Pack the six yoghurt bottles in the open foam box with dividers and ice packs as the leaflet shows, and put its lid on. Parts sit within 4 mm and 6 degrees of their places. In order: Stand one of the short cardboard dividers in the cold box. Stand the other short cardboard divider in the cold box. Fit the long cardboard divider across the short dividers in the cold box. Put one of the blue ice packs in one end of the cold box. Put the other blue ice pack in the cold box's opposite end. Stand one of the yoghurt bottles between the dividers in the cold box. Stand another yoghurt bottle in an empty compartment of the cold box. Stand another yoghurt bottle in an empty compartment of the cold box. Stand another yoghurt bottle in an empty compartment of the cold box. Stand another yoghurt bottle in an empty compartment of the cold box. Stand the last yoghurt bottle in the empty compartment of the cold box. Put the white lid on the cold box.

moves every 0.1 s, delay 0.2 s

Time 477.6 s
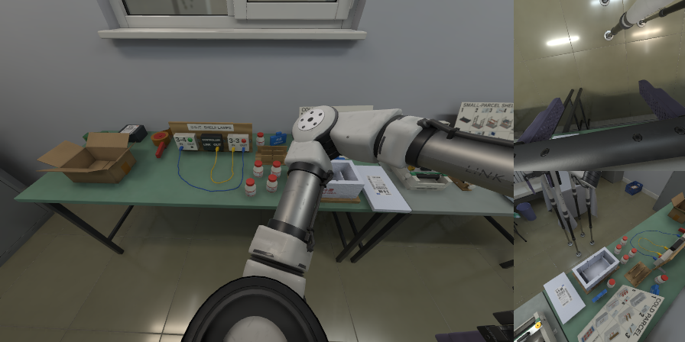C545 R575579248501600500400501496110e530548322

hold
B503499500
B511495500
B522491500
B533486500
B543482501
B551479501
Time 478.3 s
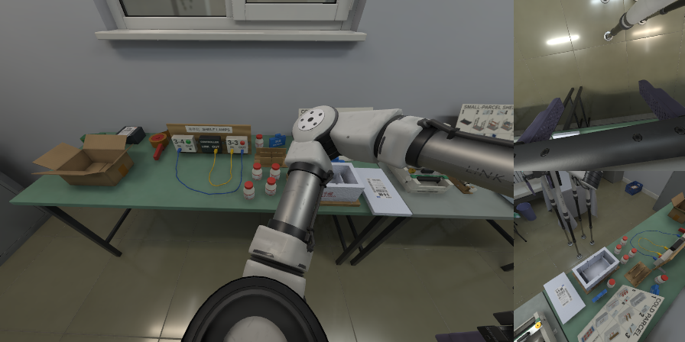C545 R575579248501600501400501496110e529548321

B556476501
B560475500
B561474500
B561475500
B557476501
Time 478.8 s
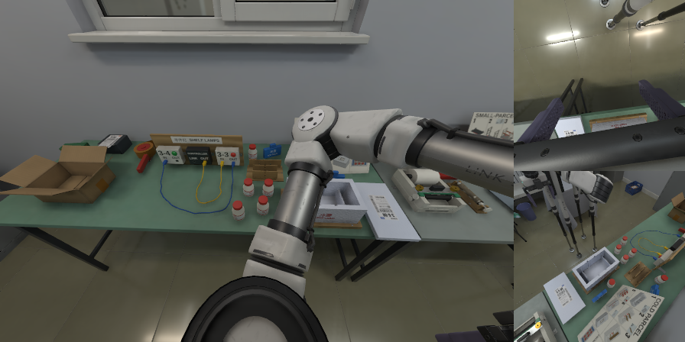C545 R575579248500600500400500496110e528548319

B552478501
B545481501
B537485500
B527489500
B516493500
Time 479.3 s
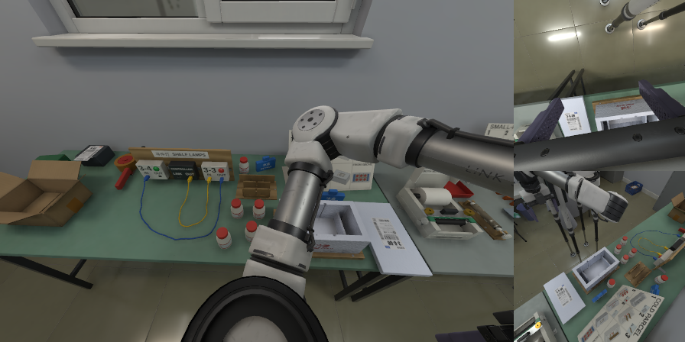C545 R575579248500600500400500496110e529547320

hold
hold
hold
hold
hold
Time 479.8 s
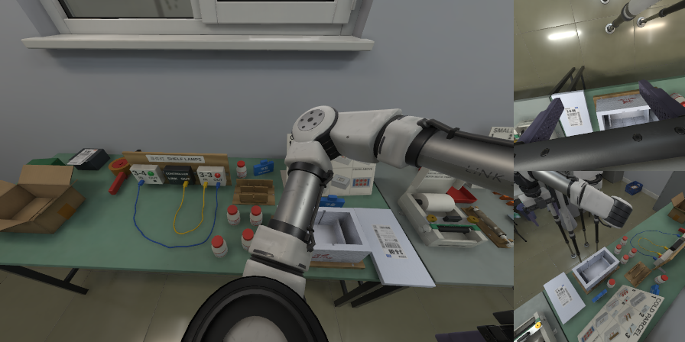C545 R575579248500600500400500496110e530548322

hold
hold
R496502505500495500460e486492502
R492505512500491500460e471486505
R482510525500488500460e455495512
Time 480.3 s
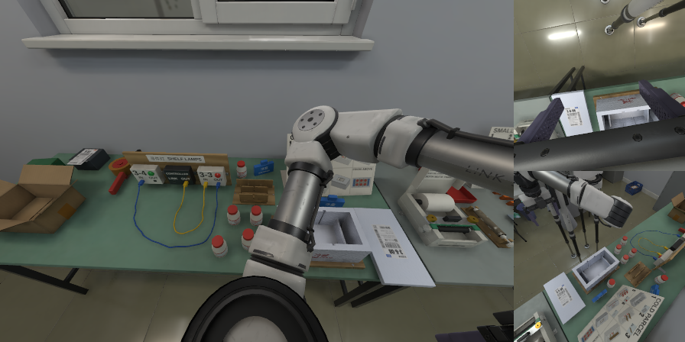C545 R575579248501600500400501495110e530548322

R474515536500488500500e439500514
R471519543500488500460e433510515
R470520543500489500460e431510509
R470520542500488500460e429509502
R471519542500486500460e432511496
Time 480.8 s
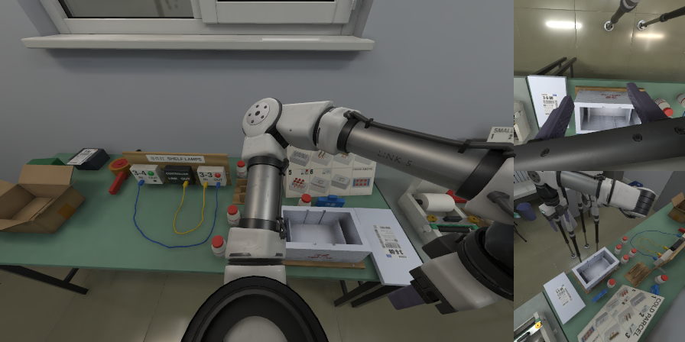C545 R563586265501600500403501474071e504546327

R471519542500485500465e432508489
R471520543500485501500e436509485
R471520542500486501500
R471520542500486500500e446513479
R471519543500485500500e448504473
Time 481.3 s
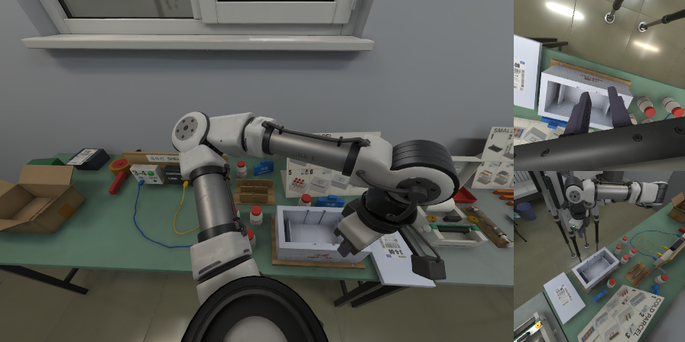C545 R547597288500600500413500450026e468552324

R471519543501485500500e455508474
R471519542501485500500e463517478
R471520543501485500500e470519480
R471520543500486500500e473515480
R472519542500486500500e478513482
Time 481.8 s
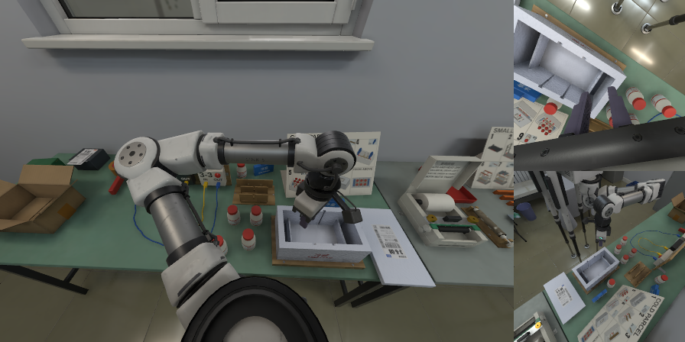C545 R531607311501600500430500428026e442559312

R472519543501485500500
R472520544501485501500
R471520543501486501500
R471519543501485500500
R472519544501485500500
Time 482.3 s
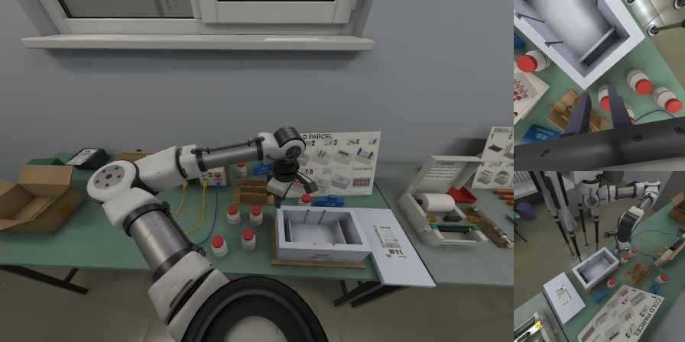C545 R515618333500600500452500412026e431567303

R472521543500485500500e498508498
R473524542500485500500
R474527539501485500500
R478533534501486500500
R484536527501487501500
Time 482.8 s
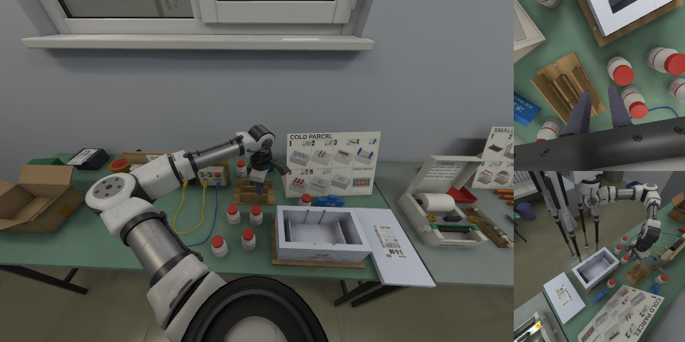C545 R499630356500600500478500403026e428573300

R490532519501490501500e504523504
R494522512501493500500e503518502
R497511506500496500500e501507501
R499504502
hold
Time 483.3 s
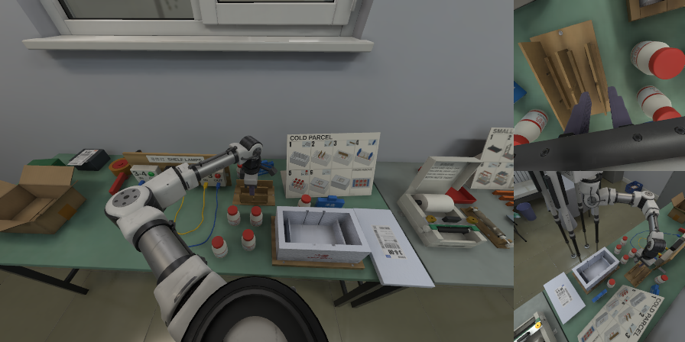C545 R492646366500600500497500400026e429585301

hold
hold
hold
R503512500
R505523500501499500500
R504525500
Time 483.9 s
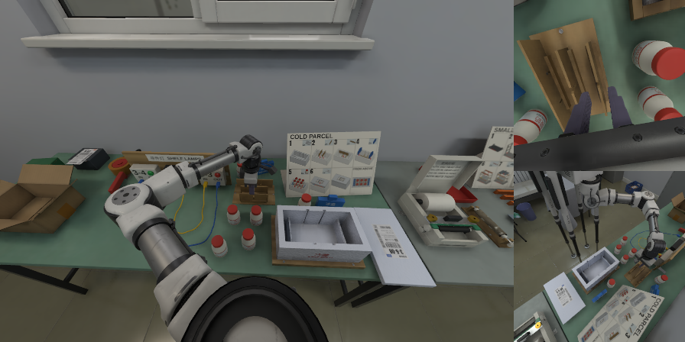C545 R492645367500600500497500400026e429583301

R502520500
R501511500
hold
hold
R500500500500500500474
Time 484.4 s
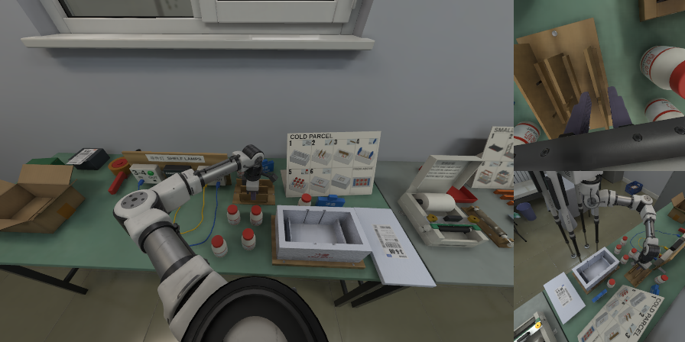C545 R493655367500600501498501400026e430589302

hold
hold
hold
hold
hold
hold
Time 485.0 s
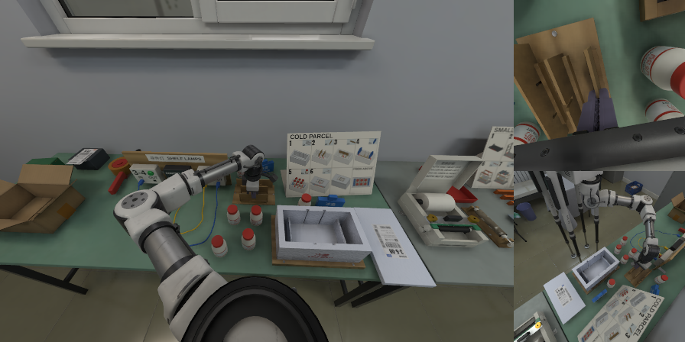C545 R493655367500600501498501400003e430589302

hold
R500488500
R500476500500501500500e499484501
R499465500500503500500
R500460500500506500500
R502463498500511500500
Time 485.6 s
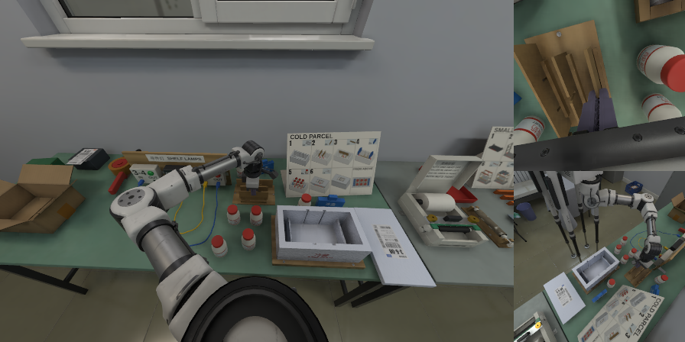C545 R494649367499600501497501400003e430587302

R504469496500515500500
R506475494499518500500
R508478492499519500500e501486501
R512481490500518500500e501486501
R514484488500518500500
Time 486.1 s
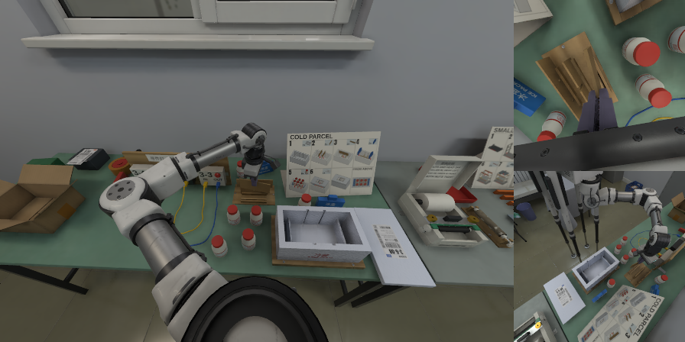C545 R495631365500600500472500404003e429579302

R517487485500518500500
R519490482500518500500
R522493480500518500500
R524495478499518500500
R526498476499519500500
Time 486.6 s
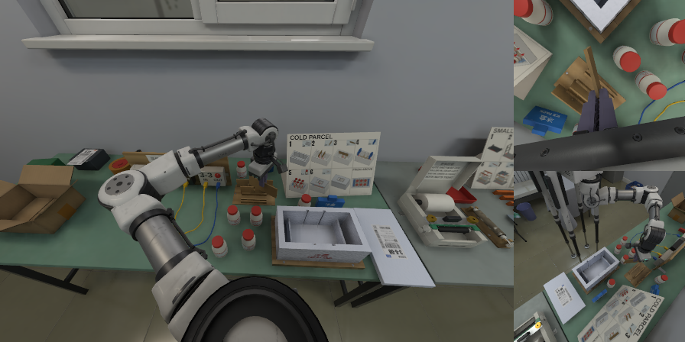C545 R504625357500600501442501419003e430575303

R526500476500519500500e508498508
R526500476500518500500e509498509
R526499475500518500500e510500510
R526500476499518500500e511499511
R526500476499518500500
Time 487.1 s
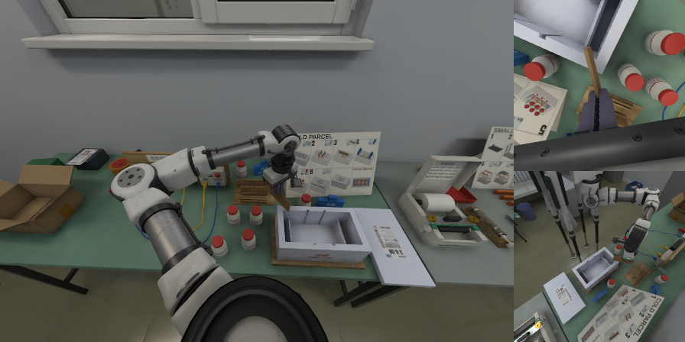C545 R518623345500600501418500443003e435574308

R526500476500518500500
R526500476500518499500
R527500475499518499500
R528500474499518500500
R527501475500517500500
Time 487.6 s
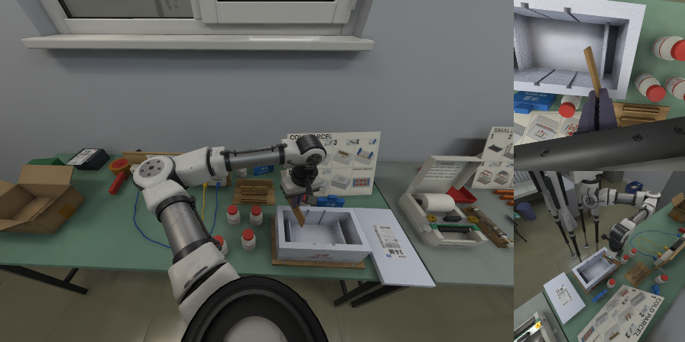C545 R532623332500600500404500473003e442574314

R524501478500516500500
R515502486500512500500e514497508
R507502494500508500500
R502501498
hold
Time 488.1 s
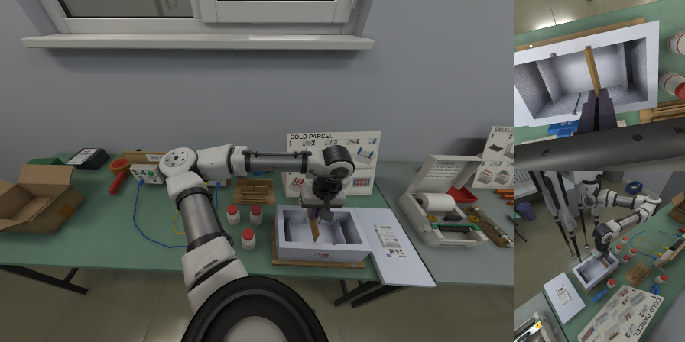C545 R544623322499600500400499500003e453572322

hold
R500500500
R500501500
R501506501
R503512501
R503515501
R501516501
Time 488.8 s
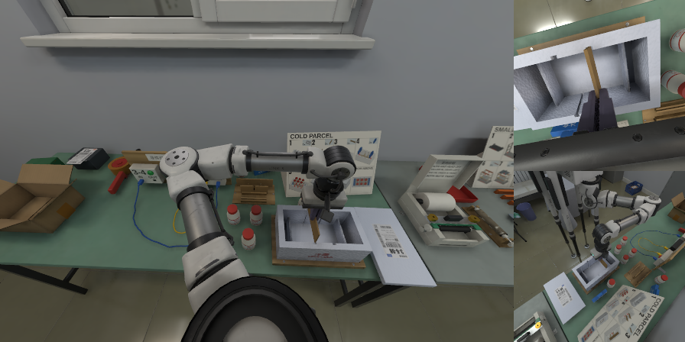C545 R544624321500600500400500502003e454573322

R500522500
R499529499
R500532500
R500532499e502512500
R500530499
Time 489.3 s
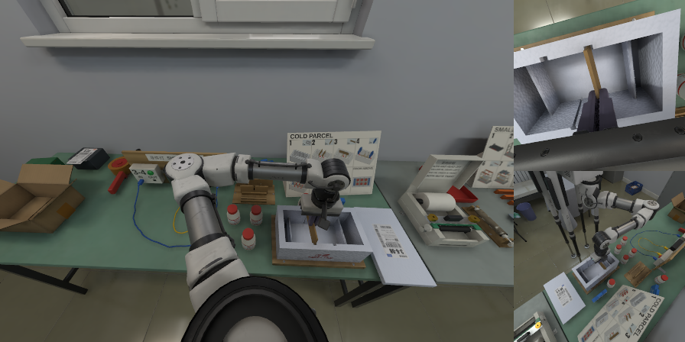C545 R545635322500600500400500502003e454579323

R500527499
R500521500
R500514500500500500519
R500507500
hold
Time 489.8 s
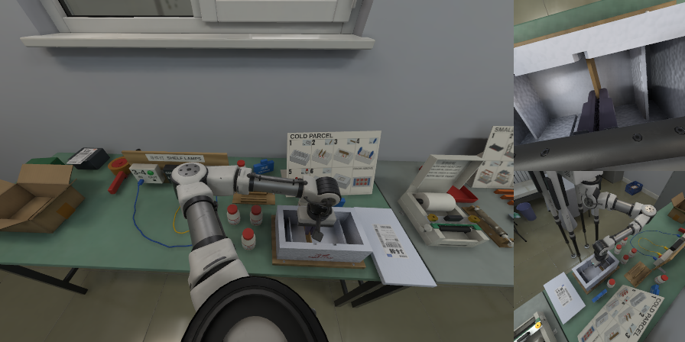C545 R545650322499600501400499502003e455586322

hold
R500500500
hold
hold
hold
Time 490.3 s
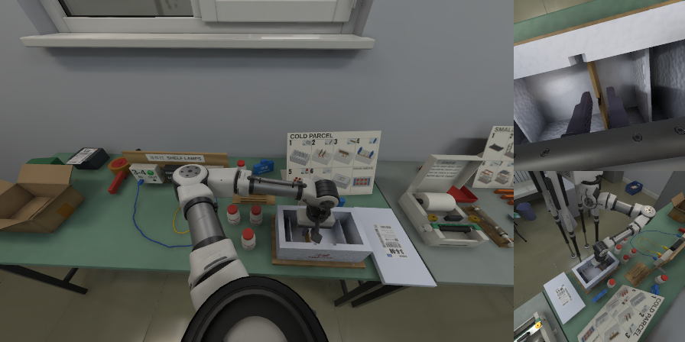C545 R545652322499600501400499502022e455587322

hold
hold
R500485500
R500471501
R499465501500498500500e498481500
R499466501500494500500e499480501
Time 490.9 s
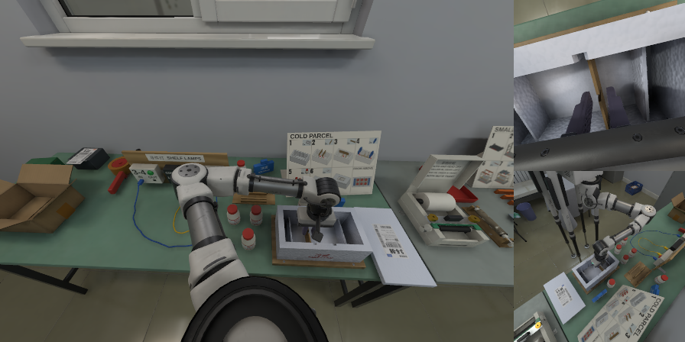C545 R545647321500600501400500502022e455586322

R498473503500490500500
R495481506499487501504
R491485510499485500500
R487488514500483500500
R482490520500482500500
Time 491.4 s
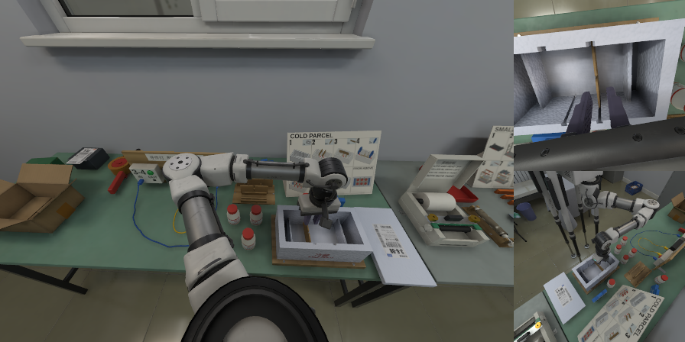C545 R543633323499600500401499486022e453577322

R479492526500482500500
R474494531500482500500
R471497533500481500500e482495486
R471499533500481500500
R473500531500481501500
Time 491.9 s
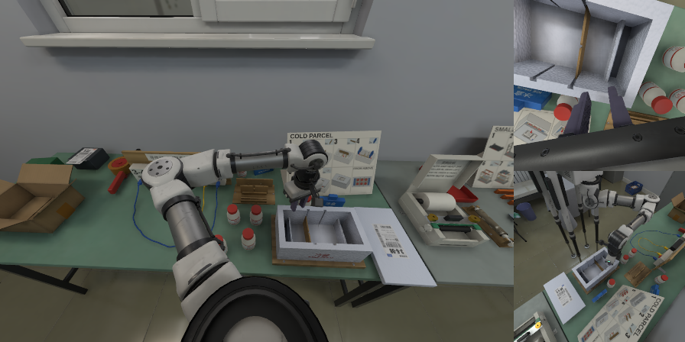C545 R532628336500600500411500454026e445576316

R474501530501482501500
R474501529501482500500
R474500529500481500500
R474500530500481500500
R474500530500482500500e496497496
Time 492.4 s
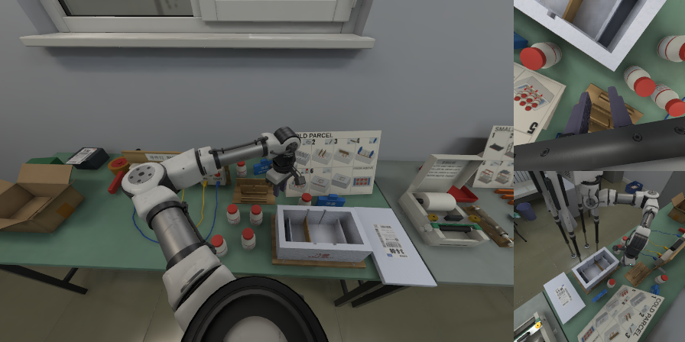C545 R517628352500600500432500427026e437575310

R474501529501482500500e496497496
R476503528501481500500e498499498
R477508527500481500500
R479514524500482500500
R482520521501482500500
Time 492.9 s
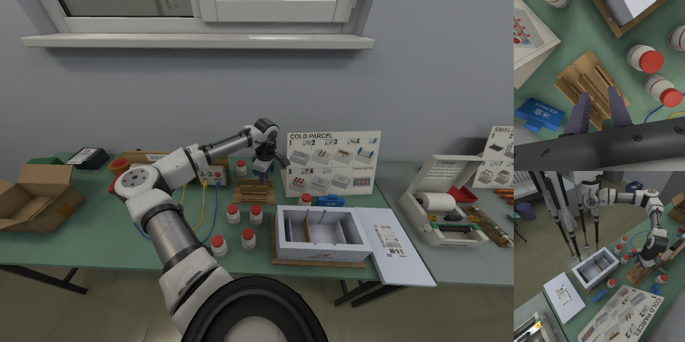C545 R504629367500600500461500408026e435575308

R485524517501482500500
R488526514500484500500
R491522511500488500500e503508503
R494515507500492501500
R497507503501496501500
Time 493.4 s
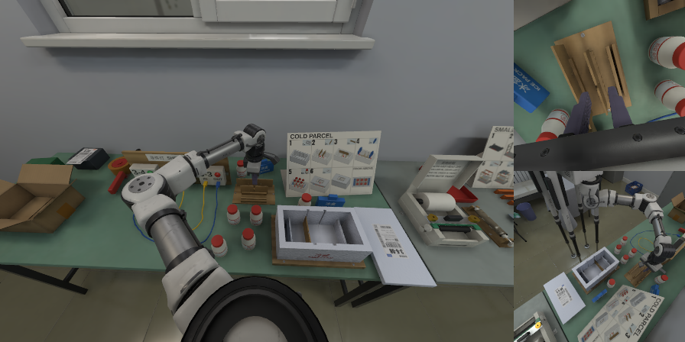C545 R495641377501600499492500400026e435581308

hold
R500500500500500500500
hold
hold
R500513499
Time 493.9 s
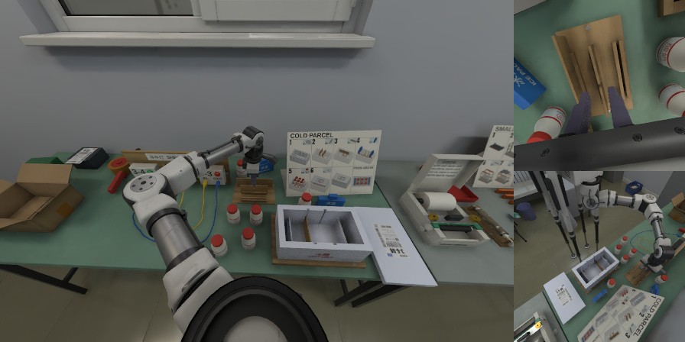C545 R494643378500600500497500400026e435582309

R500525499
R500528499
R500521500
R500511499
R500503500
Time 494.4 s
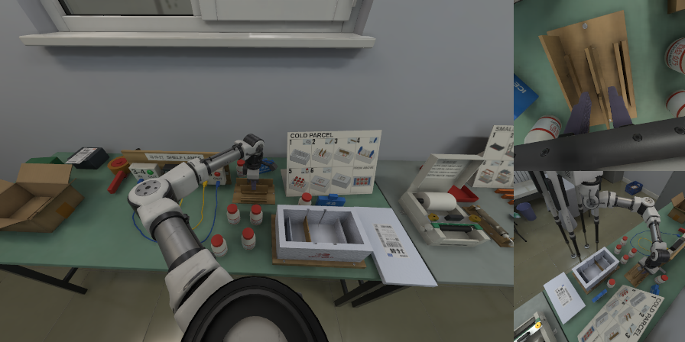C545 R494652378500600500497500400026e436586308

hold
R500500500500500500474
hold
R500500500
hold
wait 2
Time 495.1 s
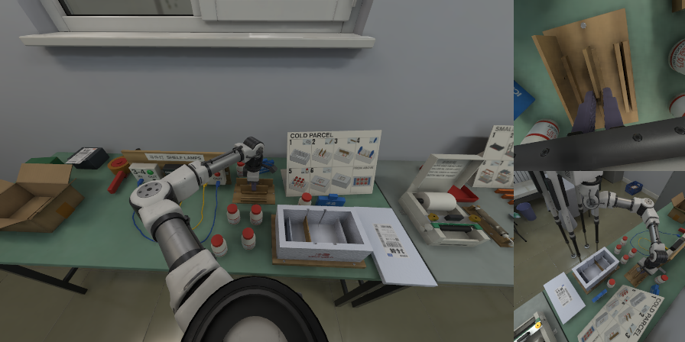C545 R494654378500600500497500400005e436588308

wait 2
R500489500e499490500
R500476500
R500463500500502500500
R501459499500506500500
R503460498500511500500e499479500
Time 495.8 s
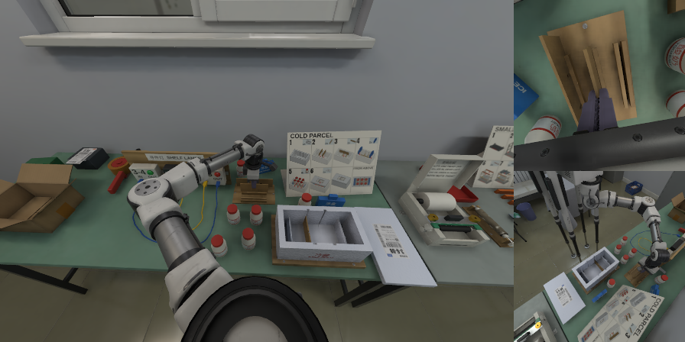C545 R494649378500600500497500400003e436585308

R506466495500516500500
R510471492500518500500
R513476488500518500500
R518480485500518500500
R521485481500519500500e503490502
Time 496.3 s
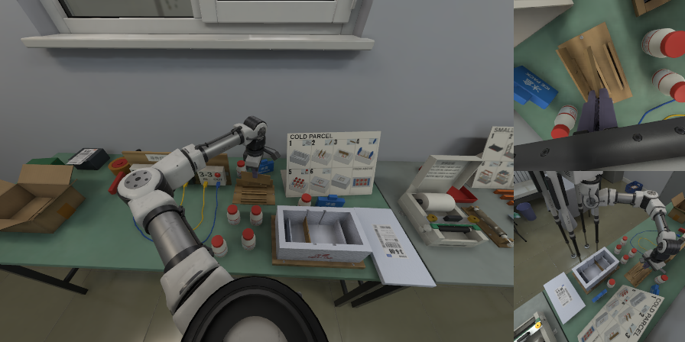C545 R496631376500600500475500403003e435577309

R526489477500519500500
R529493474500518500500
R532497473499518500500
R533499472499518500500
R533500471500518500500e511498509
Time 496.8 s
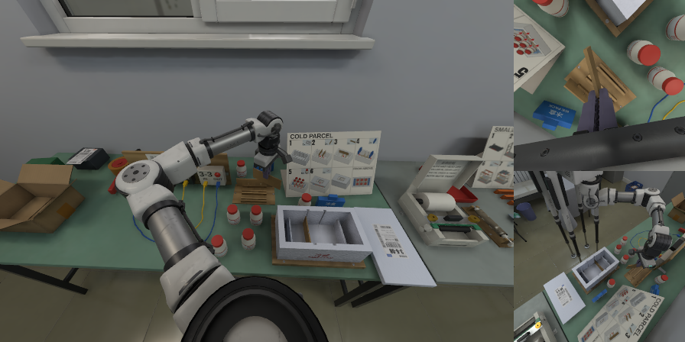C545 R509623365500600501444501417003e437572310

R532500471500518500500e511498509
R533500471500518500500e514499511
R533500472500519500500e518500513
R533500472499519500500e518498513
R533500472499518500500
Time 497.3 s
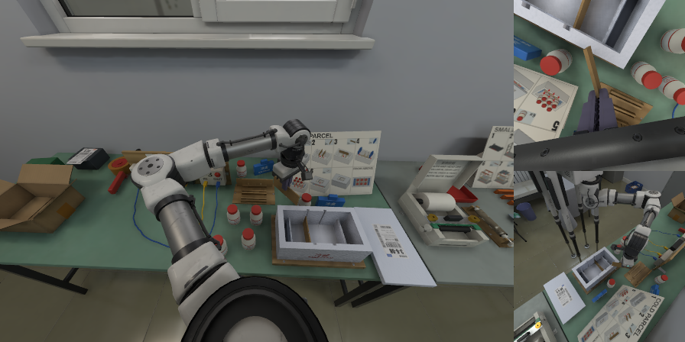C545 R526622350499600501420500440003e443572315

R533500471500518500500
R533500471500518499500
R533500472500518499500
R532500472500518500500
R532501472500517500500e530496513
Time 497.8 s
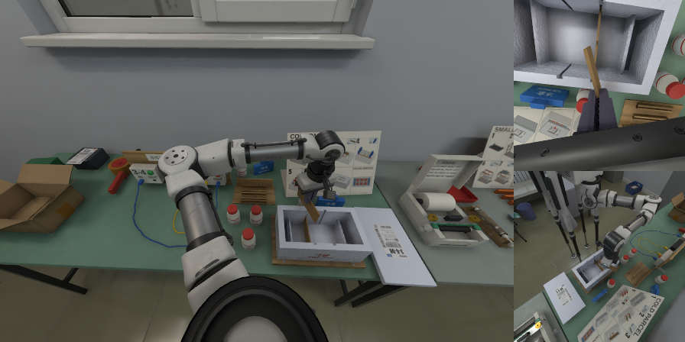C545 R544622335500600501404500471003e455572322

R530501474499515500500e530498512
R520502483499511500500e521501508
R509502492500507500500
R502501498500504500500
R500500500
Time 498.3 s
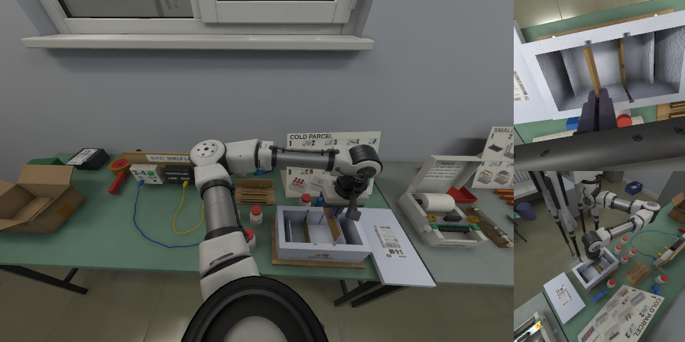C545 R560624322500600501400500499003e469572329

R500500500
hold
R500501500
R500506498499500500500
R501512497498500500500
R501515498
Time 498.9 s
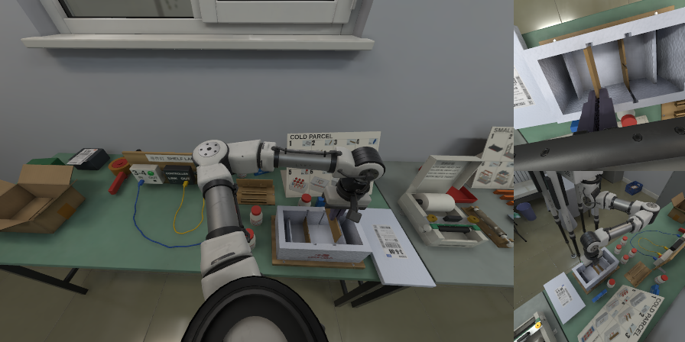C545 R561624322500600501400500503003e470572329

R500516499
R500522500
R500528500
R500532500e499513500
R500533500
